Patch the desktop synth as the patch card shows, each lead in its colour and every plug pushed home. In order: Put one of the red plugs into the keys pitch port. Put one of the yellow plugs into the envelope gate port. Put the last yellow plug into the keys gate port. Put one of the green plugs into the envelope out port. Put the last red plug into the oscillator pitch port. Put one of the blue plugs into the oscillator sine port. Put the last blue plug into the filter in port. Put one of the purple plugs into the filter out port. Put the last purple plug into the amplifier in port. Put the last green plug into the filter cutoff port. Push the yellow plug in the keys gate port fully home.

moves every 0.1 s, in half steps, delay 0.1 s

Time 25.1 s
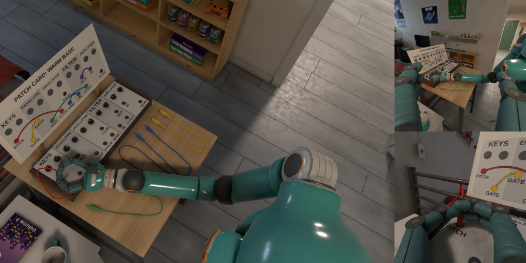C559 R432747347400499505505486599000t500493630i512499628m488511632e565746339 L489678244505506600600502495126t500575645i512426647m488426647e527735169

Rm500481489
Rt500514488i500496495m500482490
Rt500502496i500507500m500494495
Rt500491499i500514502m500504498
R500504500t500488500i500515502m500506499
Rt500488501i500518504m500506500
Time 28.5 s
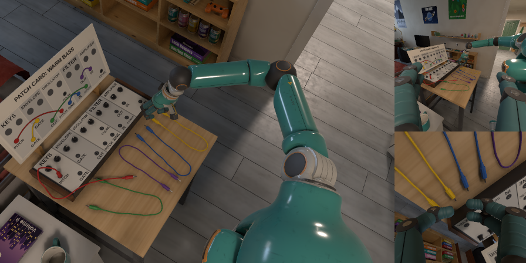C559 R503749409474596502418479447018t500482629i512517631m488517631e593682407 L489678244505506600600501495126t500575645i512426647m488426647e528735169

R531512543506434462500
R527518536503450470500
R519522526502468483500
R510516515501484493500
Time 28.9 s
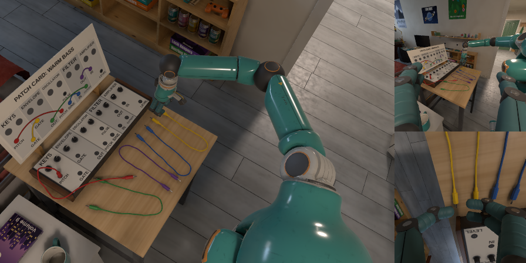C559 R509752417497600499444498417018t500482629i512517631m488517631e584683406 L489678244505506600600502495126t500575645i512426647m488426647e528735169

R504506507
R501502501501500499500
hold
hold
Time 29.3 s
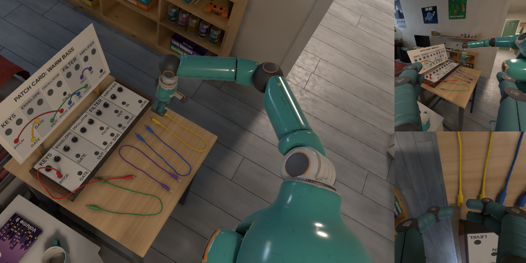C559 R511754419500600500448500415018t500482629i512517631m488517631e583684406 L489678244505506600600502495126t500575645i512426647m488426647e528734169

R504508496
R508518491500502500500
R511528491500506500500
R511534491500508500500
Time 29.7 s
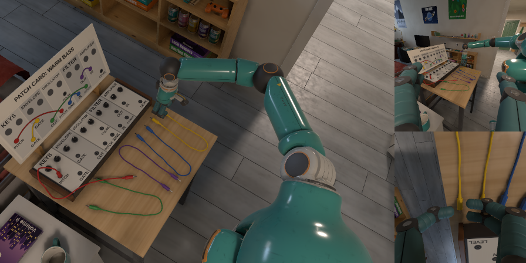C559 R512756417500600500447500416018t500482629i512517631m488517631e584685406 L489678244505506600600502495126t500575645i512426647m488426647e528735169

R510534493500506500500
R505532494
R501524499
R500518500
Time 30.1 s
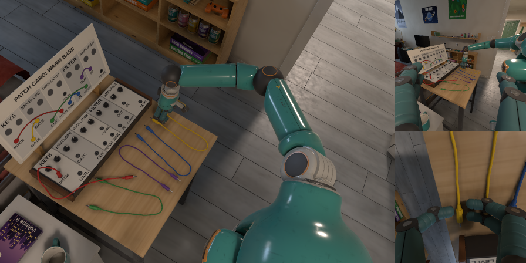C559 R513763416500600500444500417018t500482629i512517631m488517631e585687406 L489678244505506600600502495126t500575645i512426647m488426647e528735169

R500510500
hold
hold
Rm500502501
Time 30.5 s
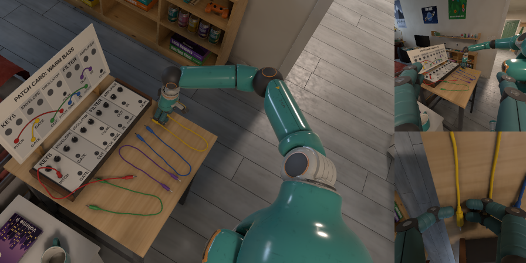C559 R513765416500600500444500417018t500482629i512517631m488516630e585689405 L489678244505506600600501495126t500575645i512426647m488426647e528735169

R500500500
hold
hold
hold
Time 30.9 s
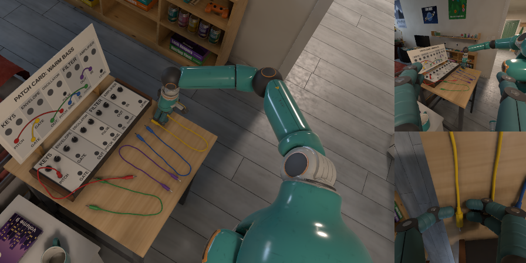C559 R513765416500600500444500417018t500482629i512517631m488517631e585689405 L489678244505506600600502495126t500575645i512426647m488426647e528735169

Rt500505500i500495500m500495500
hold
Ri500495500m500495500
Rt500503500i500495500m500495500
Rt500503500i500495500m500495500
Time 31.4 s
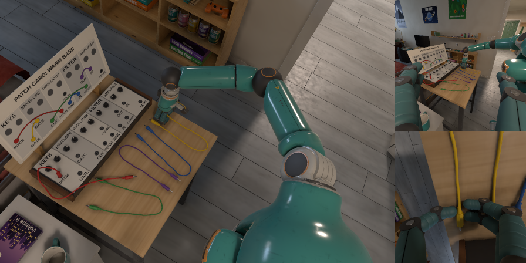C559 R513765416500600500444500417009t500486629i512513631m488513631e585689405 L489678244505506600600502495126t500575645i512426647m488426647e528735169

Rt500498500i500495500m500500499
Ri500495500m500501500
Rt500505497i500496498m500495498
Rt500513492i500492494m500489494
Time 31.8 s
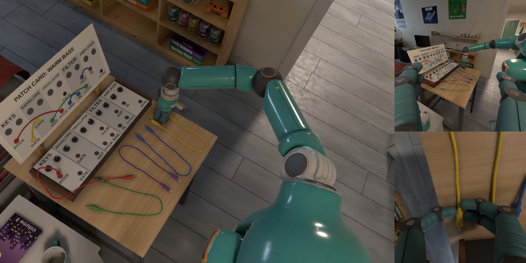C559 R513765416500600500444500417007t500485630i512507631m488511631e585689405 L489678244505506600600502495126t500575645i512426647m488426647e528735169

Rt500517489i500490492m500485492
R500496500t500515490i500489493
R500484500m500485492
R499470501t500514491i500489493
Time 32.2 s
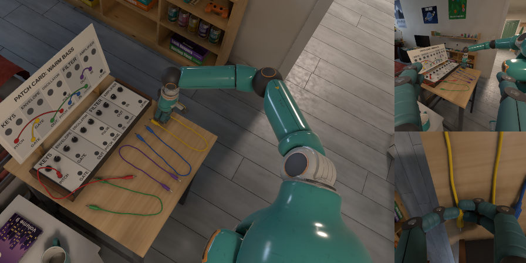C559 R513765416500600500444500417000t500490627i512505629m488510630e585689405 L489678244505506600600502495126t500575645i512426647m488426647e528735169

R499456501501500501500t500515491i500489493m500484491
R497444500503500503500t500515490i500488492
R494432500503500506500t500515490m500483490
R493420502502508510500
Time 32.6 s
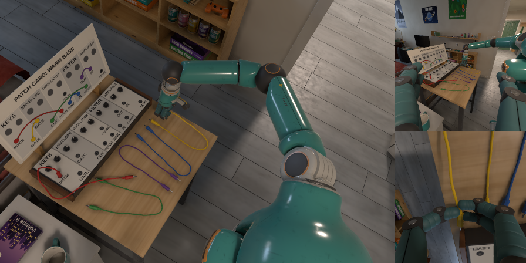C559 R513756416499600501444500417000t500491627i512505629m488510631e586684406 L489678244505506600600502495126t500575645i512426647m488426647e528735169

R490410502498526511500t500516489i500487491m500482489
R489400503491542513500
R485390505482556516500
R482384505478564518500
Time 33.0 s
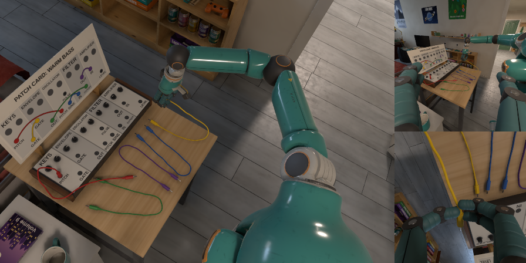C559 R511737417491600500430494429000t500491627i512505630m488510631e590676408 L489678244505506600600502495126t500575645i512426647m488426647e528735169

R482382505472566518500
R483380506468568520500
R483380506464566521500
R483382506461564521500e520462496
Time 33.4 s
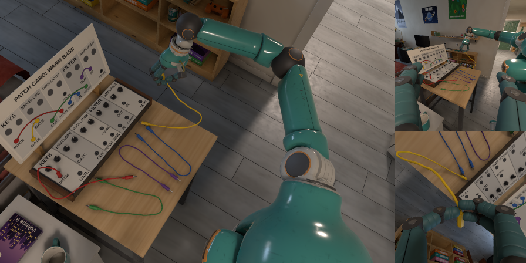C559 R507711417474596489408472473000t500491627i512505630m488510631e594667408 L489678244505506600600501495126t500575645i512426647m488426647e528735169

R483382506460560520500e518464495
R487384505458554519500
R489392503460546520500
R492400503468534520500
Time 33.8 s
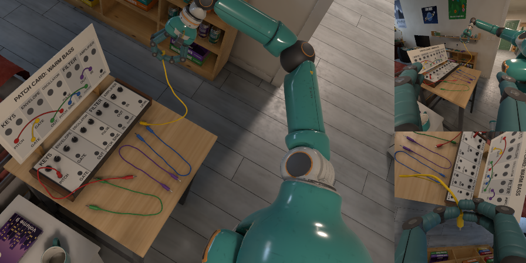C559 R503685418453585478413458525000t500491627i512505630m488510631e597660407 L489678244505506600600501495126t500575645i512426647m488426647e528735169

R496412502479522519500
R499422501489512517500
R499434501496506513500
R500444492500502508500
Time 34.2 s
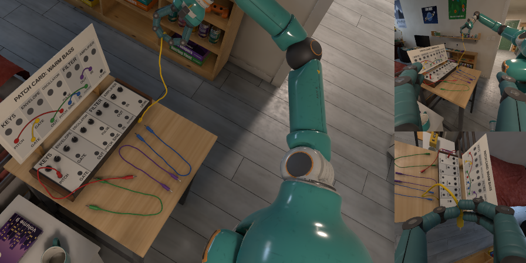C559 R502665418437573474426453547000t500491627i512505630m488510631e599656406 L489678244505506600600502495126t500575645i512426647m488426647e528735169

R503458465
R506468443
R509478435
R509486435499500501500
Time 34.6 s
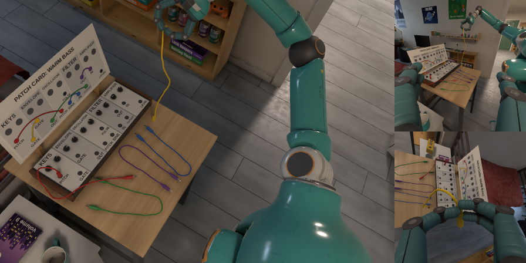C559 R502655412434571475428450548000t500491627i512505630m488510631e601653405 L489678244505506600600501495126t500575645i512426647m488426647e528735169

R508492436
R509496437e529476489
R509500437e528474488
R508506436e529474486
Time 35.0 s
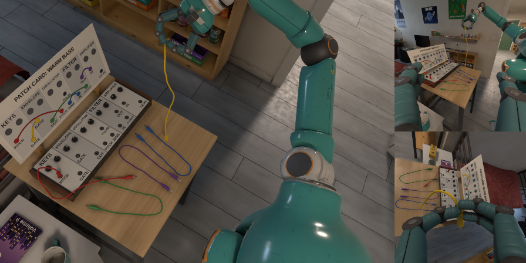C559 R504653398434571475428450548000t500491627i512505630m488510631e607648403 L489678244505506600600501495126t500575645i512426647m488426647e528735169

R508510436e529468483
R509520437e530470482
R509528437e530468479
R509540446e528470479
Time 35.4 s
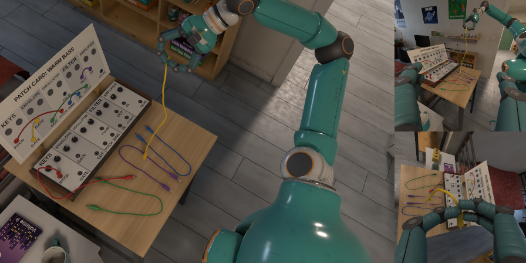C559 R506655384434571475428450548000t500491627i512505630m488510631e613642400 L489678244505506600600501495126t500575645i512426647m488426647e527735169

R503552470e522476482
R498558490497500500500
R494570500494498497500
R490578499490498496500
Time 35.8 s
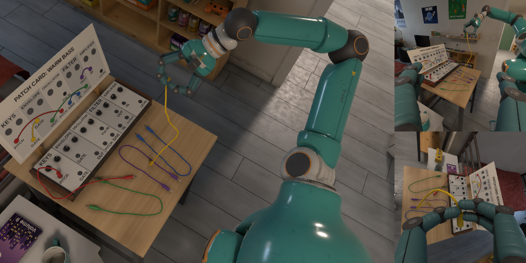C559 R506666376434571475428450549000t500491627i512505630m488510631e618637396 L489678244505506600600501495126t500575645i512426647m488426647e528735169

R483590498486500495500
R473598497482502499500
R460604493478504509500
R447606489472508518500
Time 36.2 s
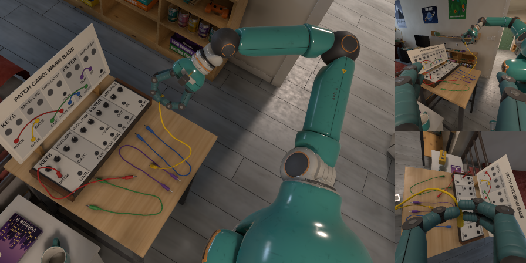C559 R502685376436569468427457553000t500491627i512505630m488510631e614642400 L489678244505506600600502495126t500575645i512426647m488426647e528735169

R434602485464514527500
R423594483457520534500
R417584483455528537500
R414574480452536537500
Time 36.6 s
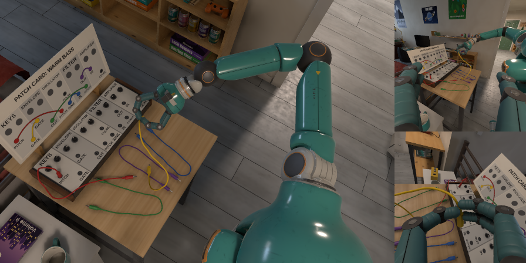C559 R488706373421546459441461570000t500491627i512505630m488510631e606662407 L489678244505506600600502495126t500575645i512426647m488426647e528735169

R412564481452542534500
R410560479454548531500
R411554478459552527500e434658442
R417550478464552521500e427640426
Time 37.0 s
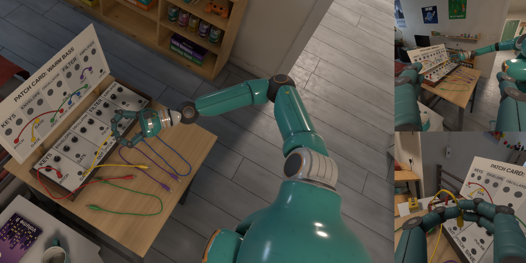C559 R469721370404512476474479594000t500491627i512505630m488510631e595699404 L489678244505507600600502495126t500575645i512426647m488426647e527735169

R421548482472546512500
R427542481482536505500
R437542485492522500500
R449540491496510499500
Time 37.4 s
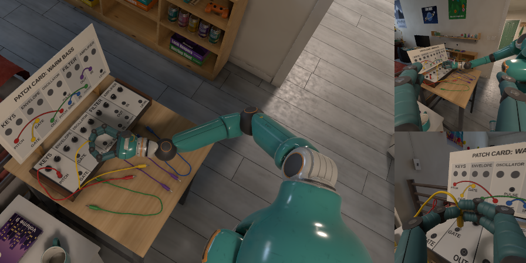C559 R452731367400500508508498600000t500491627i512505630m488510631e580723388 L489678244505507600600502495126t500575645i512426647m488426647e527735169

R460536496
R472532498
R482526499
R489518500
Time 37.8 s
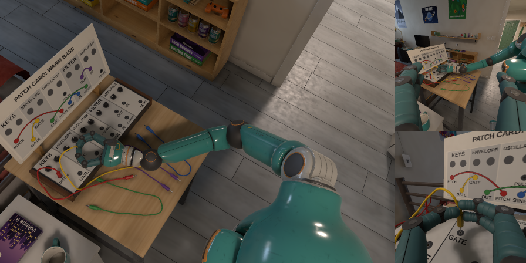C559 R443740366401500512512500599000t500491627i512505630m488510631e572728380 L489678244505506600600502495126t500575645i512426647m488426647e527735169

hold
hold
R500500500
hold
R499500499503500506500
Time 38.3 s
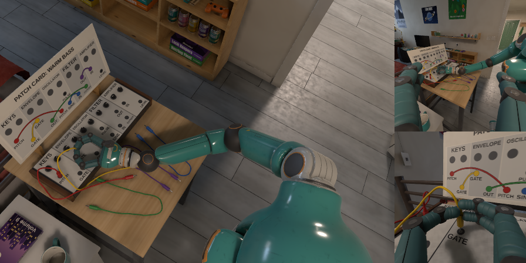C559 R442742366401500512512500599000t500491627i512505630m488510631e571730378 L489678244505506600600502495126t500575645i512426647m488426647e527735169

R500502500508500515500
R501506499508500518500e503528467
R500506497505500513500
R499500499
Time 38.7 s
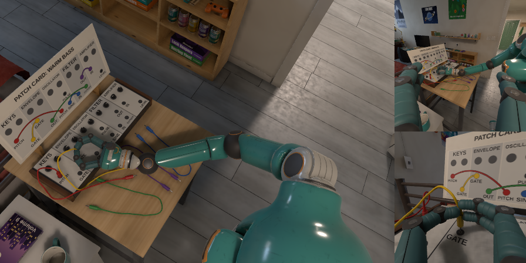C559 R442743366401492512512497599000t500491627i512505630m488510631e571734373 L489678244505506600600501495126t500575645i512426647m488426647e528735169

R500504500
R500506500
R500508500
R500512500
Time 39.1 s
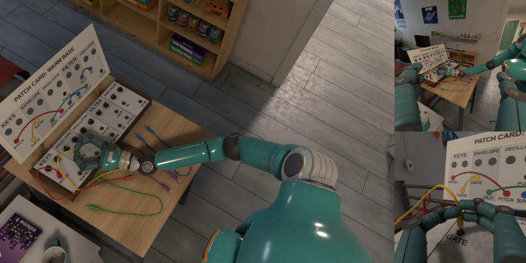C559 R441743366401489512512497599000t500491627i512505630m488510631e571734373 L489678244505506600600502495126t500575645i512426647m488426647e528735169

hold
hold
R500504500
R500496500
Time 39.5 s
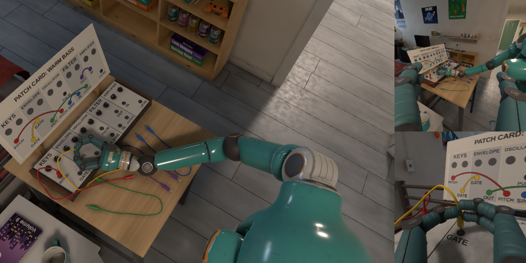C559 R441743366401489512512497599000t500491627i512505630m488510631e571734372 L489678244505506600600501495126t500575645i512426647m488426647e528735169

R499494501498502490500
R499492501497502483500
R500494500497500486500
hold
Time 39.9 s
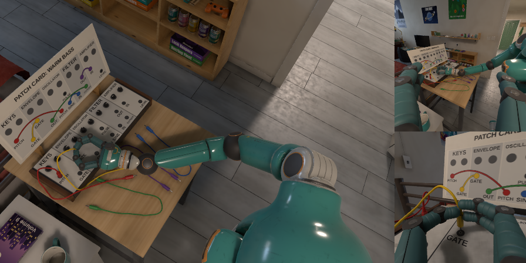C559 R441742366401496513513497599000t500491627i512505630m488510631e571734374 L489678244505506600600501495126t500575645i512426647m488426647e527735169

hold
hold
R500502500
hold
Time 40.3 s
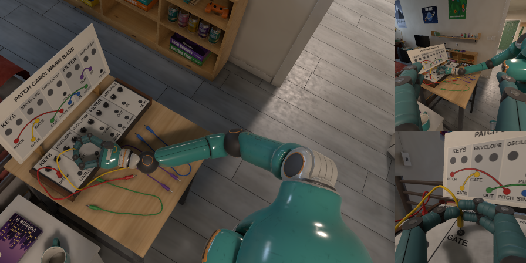C559 R441742366401498513513498599000t500491627i512505630m488510631e571733375 L489678244505506600600502495126t500575645i512426647m488426647e527735169

R500504500
hold
R500504500
R500504500
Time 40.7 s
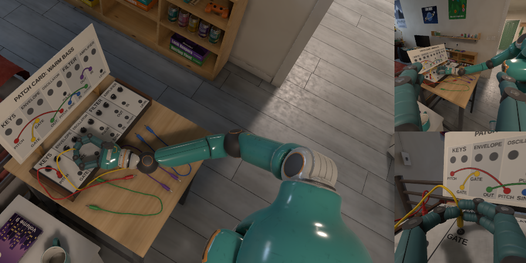C559 R441743366401498513513498599000t500491627i512505630m488510631e571733375 L489678244505506600600502495126t500575645i512426647m488426647e528735169

R500508500
R500512500
hold
hold
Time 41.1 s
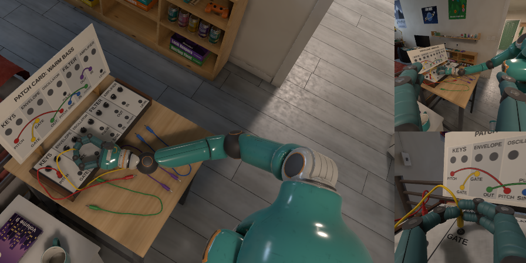C559 R441743366401498513513498599000t500491627i512505630m488510631e571733374 L489678244505506600600502495126t500575645i512426647m488426647e528735169

hold
R500504500500500500500
R500496500
R499492501500500494500
R499494501498500487500
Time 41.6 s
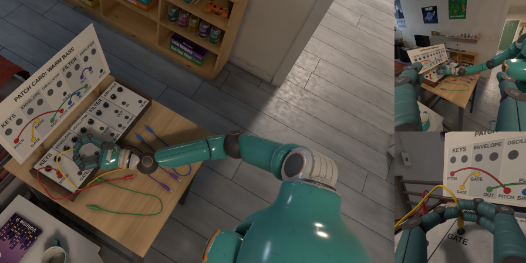C559 R441743366401498513513498599000t500491627i512505630m488510631e571733374 L489679244505506600600501495126t500575645i512426647m488426647e528735169

hold
hold
hold
hold
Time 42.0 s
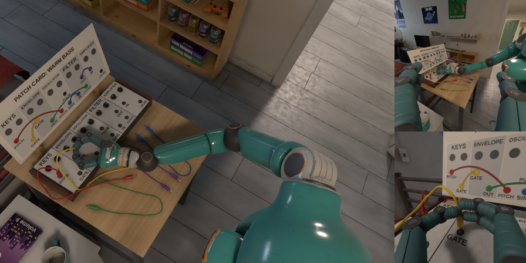C559 R441742366401504513513498599000t500491627i512505630m488510631e570729378 L489678244505506600600502495126t500575645i512426647m488426647e527735169

R500502500
hold
R500504500
hold
R500504500
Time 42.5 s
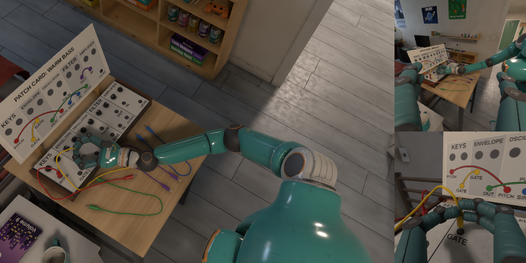C559 R441742366401504513513498599000t500491627i512505630m488510631e570730378 L489678244505506600600502495126t500575645i512426647m488426647e528735169

R500504500
R500508500
R500510500
hold
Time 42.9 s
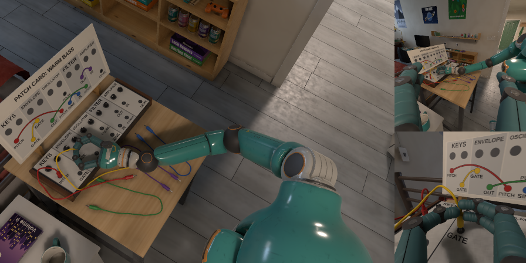C559 R441743366401504513513498599000t500491627i512505630m488510631e570730377 L489678244505506600600502495126t500575645i512426647m488426647e528735169

hold
hold
R500508500
R500512500
R500516500
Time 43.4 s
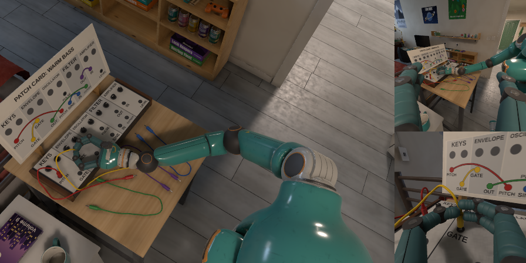C559 R441744366401503513513498599000t500491627i512505630m488510631e570731377 L489678244505506600600502495126t500575645i512426647m488426647e528735169

R500518500
R501524499
R503530500500500497500
R504536501
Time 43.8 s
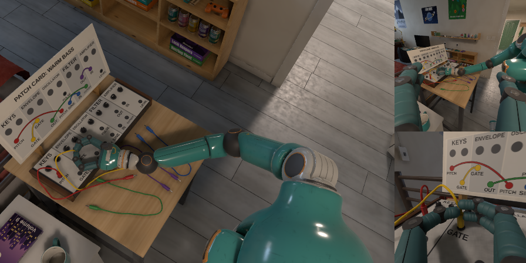C559 R441746366401503513513498599000t500491627i512505630m488510631e570732375 L489678244505506600600502495126t500575645i512426647m488426647e528735169

R506536500
R506538500
hold
R503528500
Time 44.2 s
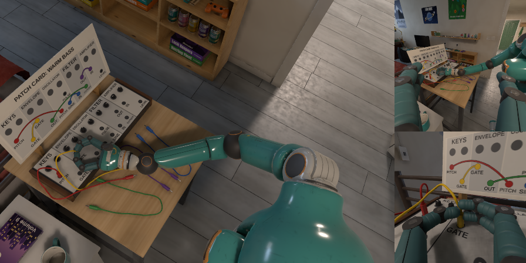C559 R441746366401502513513498599000t500491627i512505630m488510631e570733374 L490678244505506600600501495126t500575645i512426647m488426647e528735169

R501520501
R500512500
R500504500
hold
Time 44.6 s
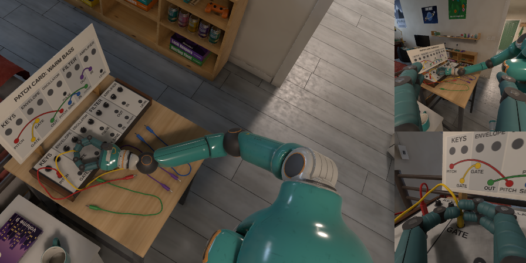C559 R441746366401504513513498599000t500491627i512505630m488510631e570732375 L489679244505506600600501495126t500575645i512426647m488426647e528735169

R500504500
hold
hold
Rm500482489
R500504500t500511493i500493494m500488492
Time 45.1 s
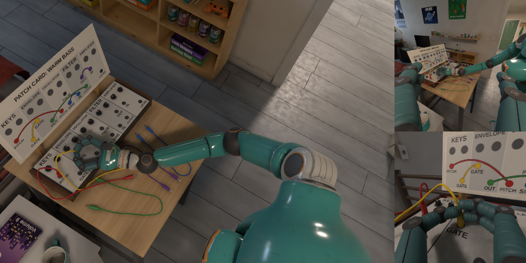C559 R441746366401504513513498599000t500491627i512505630m488510631e570732376 L489678244505506600600502495126t500575645i512426647m488426647e527735169

Rt500500499i500504499m500498497
Rt500492502i500511501m500506499
Rt500490503i500511501m500507499
Rt500490503i500509501m500507500
Rt500495501i500504500m500503500
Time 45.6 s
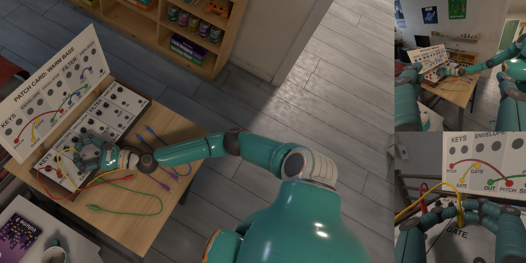C559 R441747366401504513513498599011t500485629i512513630m488514630e570732376 L489678244505506600600502495126t500575645i512426647m488426647e527735169

Rt500499500
R503500500t500501500
R510500498
R521498498
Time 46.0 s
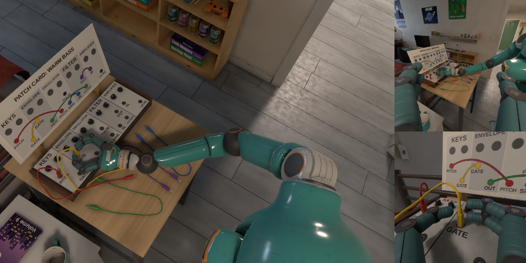C559 R441746366401504513513498599019t500481630i512517631m488518630e570732376 L489678244505506600600502495126t500575645i512426647m488426647e527734169

R532498497
R541496497
R552496497500498500500
R562496495500490500500
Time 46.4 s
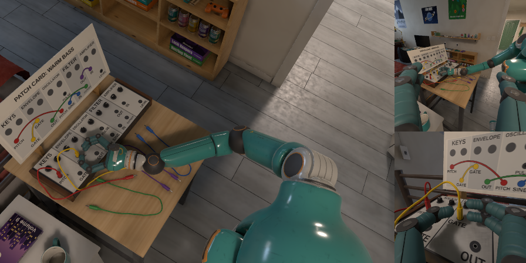C559 R447746365401504513513498599019t500482630i512517631m488518630e576732378 L489678244505506600600502495126t500575645i512426647m488426647e527735169

R564498499499470499500
R561498502500450497500
R558502505504438487500
R554508507510432474500
